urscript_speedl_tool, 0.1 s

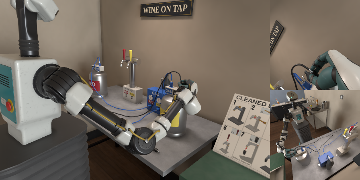R 260 310 1042, -45 -2 89, 87 -20 44, 9, tips 17 36 123, 23 60 124, 5 60 125, -10 43 56, -22 41 51. Base. Camera 1363, 0 32 95, 100 -1 0

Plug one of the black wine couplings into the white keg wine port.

speedl(in_tool([-0.004, -0.011, 0.006, 0.00, 0.00, 0.00]), a=5)
rq_move(255)
set_thumb([0.000, 0.000, 0.000])
set_index([0.000, 0.000, 0.000])
set_middle([0.000, 0.000, 0.000])
set_ring([0.000, 0.000, 0.000])
set_little([0.000, 0.000, 0.000])
set_base([0.000, 0.000, 0.00])
